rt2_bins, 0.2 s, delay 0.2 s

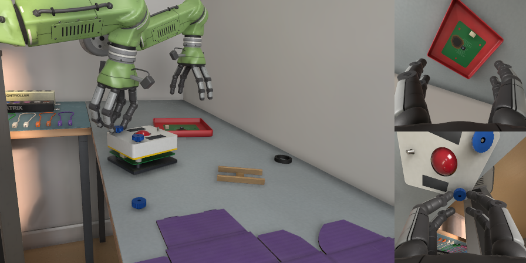R 274 95 93, -20 4 -98, -20 -98 0, 23, tips 19 -20 146, 18 19 147, -18 18 147, -18 -19 146. L 367 453 127, 0 0 -100, -85 53 0, 126, tips 18 73 147, 18 -73 147, -18 -73 147, -18 73 147. Base. Camera 632 -545 270, -22 94 -26, 97 24 4

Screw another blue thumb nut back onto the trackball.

0 131 123 128 128 128 217 210 128 128 128 128 130 128 128 126 128 128 130 128 128 128 128 128 128 128 0 128 128 128 128 128 128 128 128 128 128 128 128 128 128 128
